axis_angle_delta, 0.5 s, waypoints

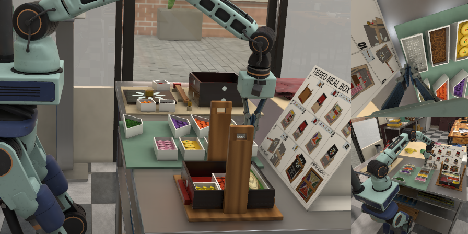R 650 -147 67, 0 16 -99, -100 -1 0, 2. Base. Camera 201 -1730 578, 14 95 -28, 99 -13 5

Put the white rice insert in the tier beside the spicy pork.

position: -7.3 -3.8 5.2; rotation: -0.11 0.14 -0.98 0.3; gripper: 0.0
base: 0.0 0.0 0.0
